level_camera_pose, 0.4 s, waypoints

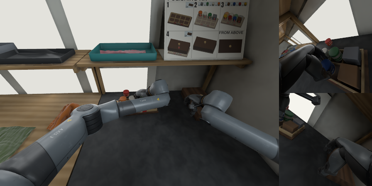R 294 456 433, 1 99 14, 2 -14 99, 62, tips 16 7 124, 27 86 125, 6 86 124, -13 40 67. L 17 487 525, -8 99 6, 79 10 -61, 43, tips 17 -17 124, 26 -75 125, 6 -77 124, -13 -42 57. Base. Head 3 38. Camera 565, 0 62 79, 100 0 0
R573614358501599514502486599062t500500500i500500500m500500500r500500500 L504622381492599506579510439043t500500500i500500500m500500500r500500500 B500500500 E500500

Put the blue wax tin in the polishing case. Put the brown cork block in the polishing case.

R580614357504599513526486596063t500499500 L506622381492599507579510439028t501487498i499509499m500505499r500501500
